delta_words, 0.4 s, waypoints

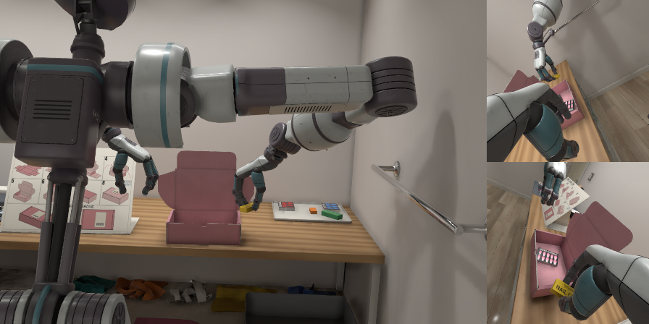R 31 406 1517, 1 100 0, -83 1 55, 23, tips 22 35 153, 30 79 154, 5 79 154. L -326 354 1466, -1 100 0, -100 -1 -9, 47, tips 21 -24 153, 30 -92 154, 6 -92 154. Base. Camera 1329, 1 17 98, 100 -3 0

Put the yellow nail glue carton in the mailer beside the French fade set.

R left 95 down 7 away 2 ccw 18 close 15t501510498i500493498m500496499 L right 0 close 1t500500500i500500500m500500500 B500500500
